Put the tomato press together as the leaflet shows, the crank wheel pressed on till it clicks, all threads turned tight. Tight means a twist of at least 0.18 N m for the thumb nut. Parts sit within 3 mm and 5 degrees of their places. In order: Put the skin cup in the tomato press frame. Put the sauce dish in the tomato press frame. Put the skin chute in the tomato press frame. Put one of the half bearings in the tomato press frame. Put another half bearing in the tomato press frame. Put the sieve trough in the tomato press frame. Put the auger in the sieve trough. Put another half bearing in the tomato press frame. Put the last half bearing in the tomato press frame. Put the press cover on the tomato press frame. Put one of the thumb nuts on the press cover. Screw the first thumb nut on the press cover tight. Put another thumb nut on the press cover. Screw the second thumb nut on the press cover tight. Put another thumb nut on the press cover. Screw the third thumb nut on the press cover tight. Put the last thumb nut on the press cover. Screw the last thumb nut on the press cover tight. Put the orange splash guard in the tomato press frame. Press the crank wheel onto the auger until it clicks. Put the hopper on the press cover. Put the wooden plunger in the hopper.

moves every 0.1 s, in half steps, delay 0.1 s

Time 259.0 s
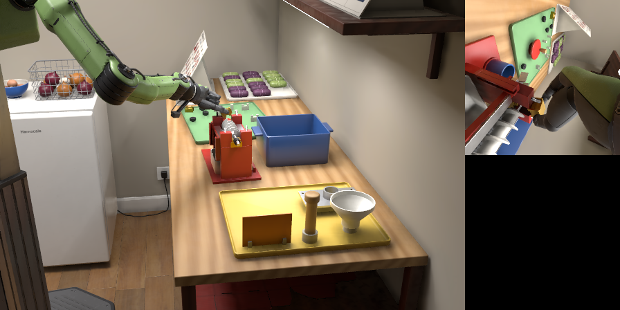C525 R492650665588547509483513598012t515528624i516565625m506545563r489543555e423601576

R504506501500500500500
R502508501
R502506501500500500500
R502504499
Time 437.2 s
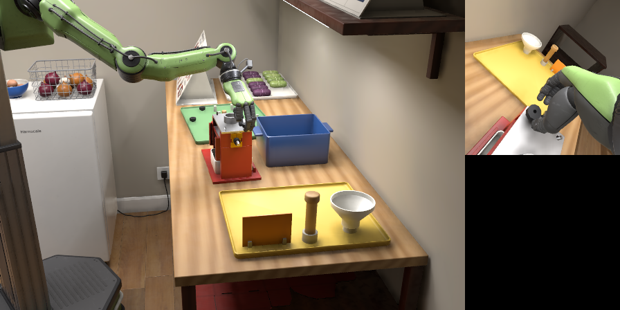C525 R508649626503600500537499407036t514520625i523572625m507572625r490540566e423603636

R509500507502500498500t501502499
R516500514505500493500
R522500511505498491500t503503499
R523500509505498491500t504504500
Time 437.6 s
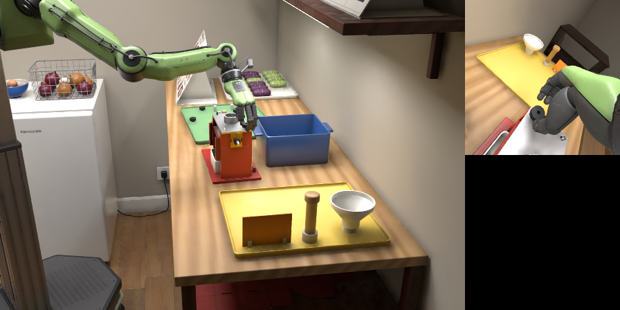C525 R511649627507600503538500407038t512519624i523572625m507572625r490540566e424603638

R514500526505498493500t505505500
R500500542505500493500
R486500530502500498500t500501500
R483498506496500503500t499499500
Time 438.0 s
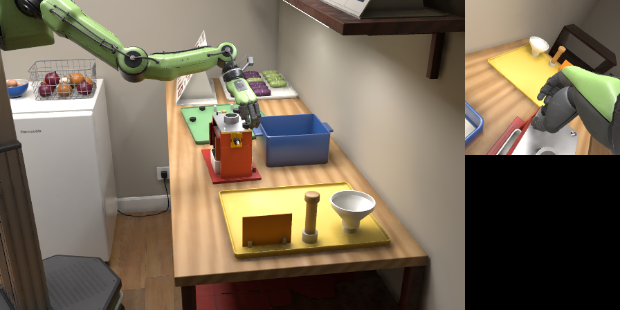C525 R511649633511599505538501408035t516524624i523572625m507576626r490540566e423605639

R481500496497502506500t498498500m499496499
R477500495497502506500m499494499
R477500495495502507500m499493499
R479500493495502507500m499492498
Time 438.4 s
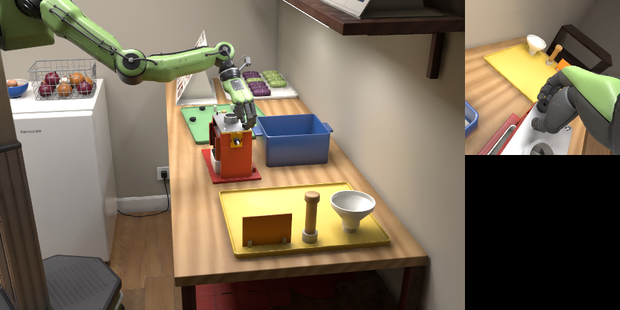C525 R508649632507600503538500407038t515522624i524574625m507575626r490540566e422606637

R479500495495502507500
R481500494495502507500i499496500m499496499
R499500480i499494499m500501500
R520498465500500502500m500503501
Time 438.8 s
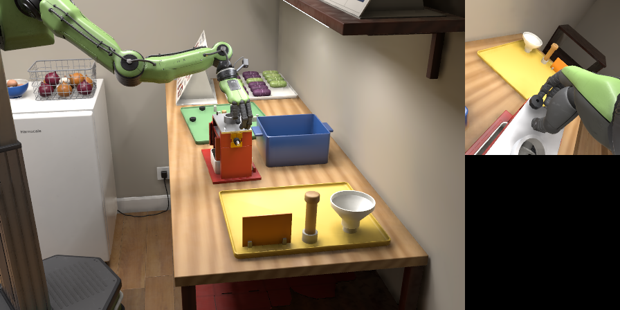C525 R505649629504600500537499407034t515522624i524573626m506569624r490540566e421606636

R527498478504500497500i500497500
R524500501505498493500i500501500
R523500509505498491500
R521500509505498491500t503502500
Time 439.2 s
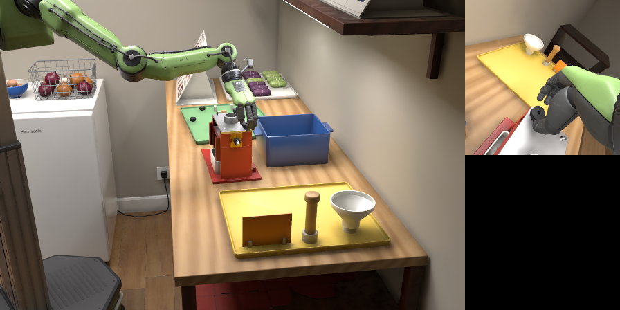C525 R511649628508600504538500408038t512519624i523571625m506572625r490540566e424603638

R512500527505498491500t504503500
R498502543t504504500
R486500530t501501500
R483498506498502502500
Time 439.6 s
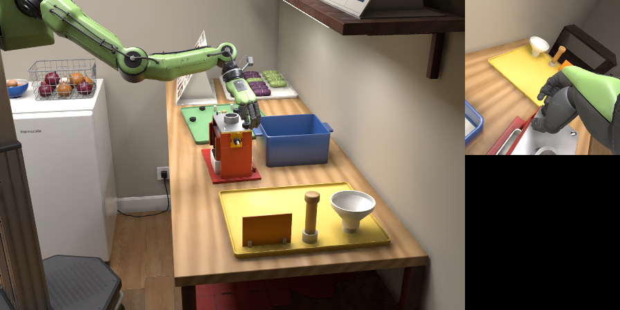C525 R511649633511599505539501408036t516522624i523572625m506576626r490540566e423605639

R481500496497502506500t499499500m500496499
R479500495495502507500m500494498
R479498495495502507500m500493498
R479498493495502507500m500492498
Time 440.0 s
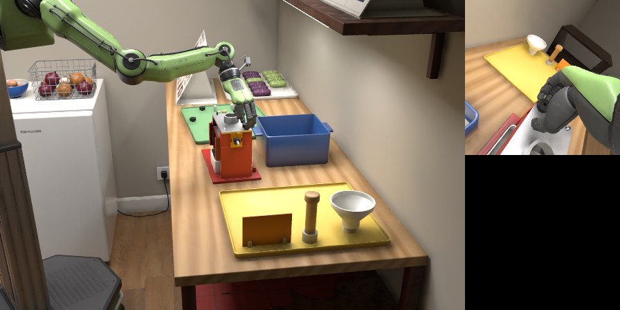C525 R508649632507600503538500407038t516522624i524574625m506575626r490540566e422606637

R477498495495502507500m500493499
R479500495495502507500i499496500m500495499
R499500478i499494500m500499500
R520500465500500500500i499493500m500503501
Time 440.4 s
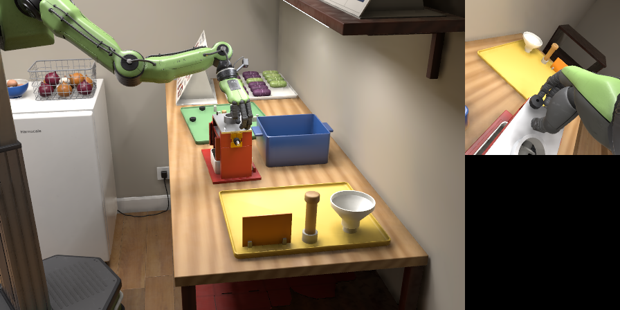C525 R505649629503600500537499407034t515522624i524573626m506568624r490540566e421606636

R527498478503500496500
R522500501505498493500i500501500
R523498509505498491500t501501500
R521500507505498491500
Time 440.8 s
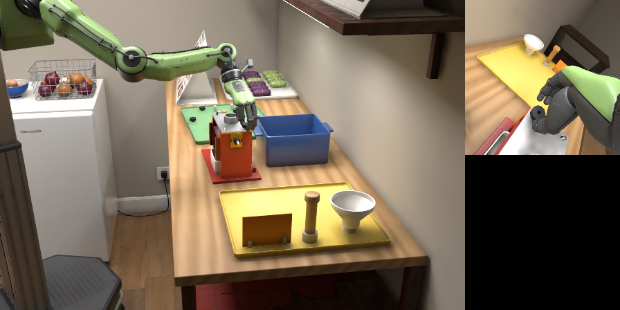C525 R512649628508600503538500408037t514520624i523572626m506571625r490540566e424603638

R511500525505500493500t502503500
R498500543505500495500t501503500
R488500530502500500500t500501500
R483500506496500503500
